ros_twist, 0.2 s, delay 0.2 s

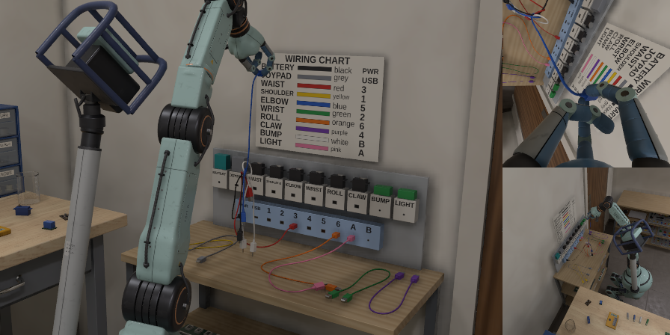R 459 40 547, 68 0 -74, 74 0 68, 19, tips 0 28 101, 11 1 141, -12 2 142. Base. Camera -942 -800 652, 83 51 -22, 53 -85 1

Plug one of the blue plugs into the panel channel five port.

twist: {linear: {x: 0.000, y: 0.000, z: 0.000}, angular: {x: 0.00, y: 0.00, z: 0.00}}
gripper: {position: 0.004}
thumb: {thumb_x: 0.000, thumb_y: 0.000, thumb_z: 0.000}
index: {index_x: 0.000, index_y: 0.000, index_z: 0.000}
middle: {middle_x: 0.000, middle_y: 0.000, middle_z: 0.000}
cmd_vel: {linear: {x: 0.000, y: 0.000}, angular: {z: 0.00}}
